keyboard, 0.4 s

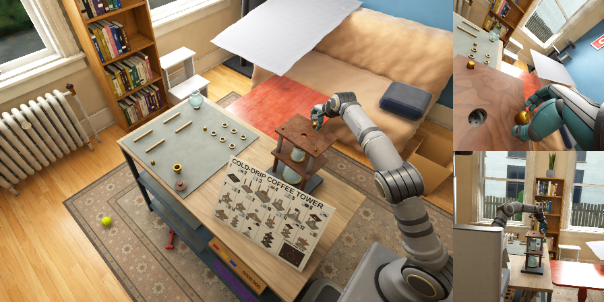R 350 734 785, 0 100 0, -10 0 100, 40, tips 13 13 104, 17 65 105, 3 66 105. Base. Camera 1063, -1 75 66, 100 1 0

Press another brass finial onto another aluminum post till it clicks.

> a39 r43 s35 i1 q8
